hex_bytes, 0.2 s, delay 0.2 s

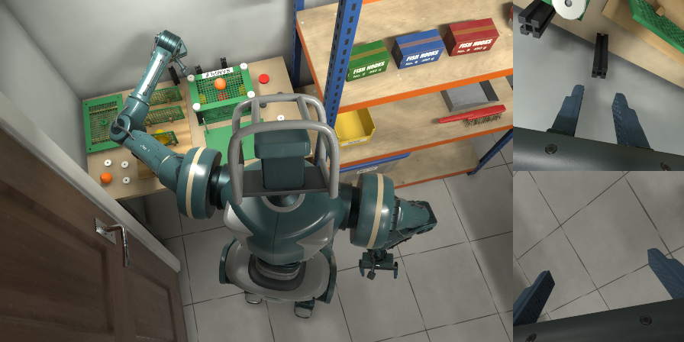R 382 1770 303, 19 92 -33, -96 24 12, 110. L -372 1261 954, -24 90 36, -88 -4 -48, 34. Base. Camera 2205, -5 92 39, 100 5 0

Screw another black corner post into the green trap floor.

8008008008008008000008097FC82B8058047E2AFB800800800
